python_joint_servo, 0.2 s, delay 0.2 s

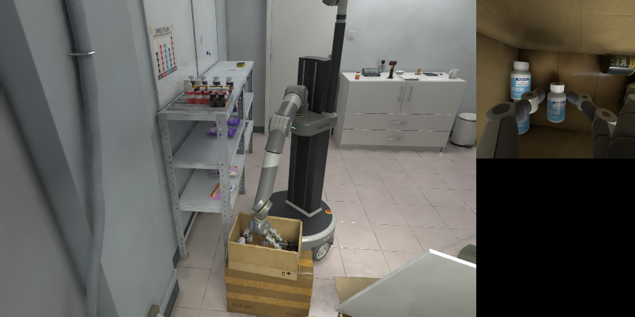R joints -33 92 -5 65 -13 38 -105, 549 232 461, -6 -19 -98, -66 75 -10, 40, tips 0 -33 176, 30 125 157, 0 31 178, -30 125 157. Torso joints 740. Base. Camera 1325 1140 1577, -53 -72 -46, -80 60 -3
arm.servo_j([-0.570, 1.599, -0.090, 1.130, -0.234, 0.660, -1.833])
arm.gripper.move(0.040)
arm.move_thumb(0.000, -0.033, 0.176)
arm.move_index(0.030, 0.125, 0.157)
arm.move_middle(0.000, 0.031, 0.178)
arm.move_ring(-0.030, 0.125, 0.157)
torso.move(0.740)
base.move(0.000, 0.000, 0.000)

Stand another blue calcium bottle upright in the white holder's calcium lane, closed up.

arm.servo_j([-0.569, 1.716, -0.093, 0.993, -0.247, 0.687, -1.825])
arm.move_index(0.030, 0.124, 0.157)
